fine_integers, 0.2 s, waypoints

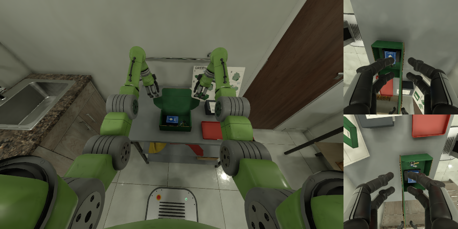R 699 -142 1045, -1 25 -97, -100 6 2, 28, tips 18 -22 147, 18 22 147, -18 22 147, -18 -22 147. L 693 144 1043, -3 -26 -97, 100 4 -4, 28, tips 19 22 147, 18 -21 146, -18 -21 146, -18 21 146. Base. Camera 112 4 1571, 61 3 -79, 5 -100 0
69945,-14245,104480,-20236,21549,2852,2784,1845,-2181,14658,1842,2203,14650,-1842,2188,14684,-1842,-2172,14673,69283,14445,104292,20541,21407,-3087,2755,1862,2213,14683,1842,-2142,14617,-1842,-2114,14620,-1842,2086,14600,0,0,0

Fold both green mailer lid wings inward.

70037,-14270,104388,-20163,21590,2792,2734,1845,-2208,14726,1842,2177,14656,-1842,2266,14635,-1842,-2235,14626,70204,14029,104392,20639,21085,-2976,2794,1862,2192,14729,1842,-2236,14620,-1842,-2200,14604,-1842,2175,14617,7,-24,-2
